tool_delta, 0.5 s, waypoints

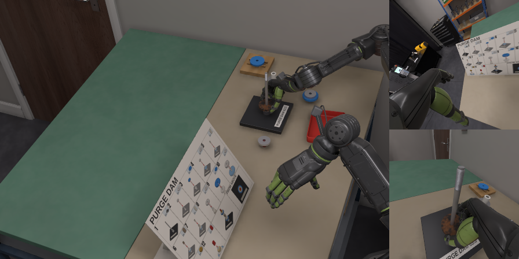R 124 1397 1511, -46 87 -19, -38 0 93, 34, tips 15 12 124, 15 80 125, 6 43 71, -10 40 63, -21 40 57. L 131 1095 861, 0 100 0, 98 0 21, 96, tips 15 12 123, 21 -106 124, 4 -106 125, -13 -107 122, -28 -104 102. Base. Camera 1459, -7 70 71, 99 10 0

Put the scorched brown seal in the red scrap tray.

R520500465500500498485t501522497i502478496m500500495r500500496l500501496 L500500500500500500500 B500500500
